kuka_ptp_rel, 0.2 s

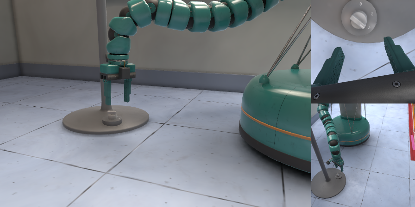R joints -1 18 -20 10 -23 -33 55, 664 120 109, 4 2 -100, -42 -90 -4, 64. Torso joints 19. Camera 211 897 334, 36 -90 -26, -93 -38 0

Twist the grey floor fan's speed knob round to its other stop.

PTP_REL {A1 0.13, A2 0.22, A3 0.20, A4 -0.34, A5 0.62, A6 0.26, A7 0.16}
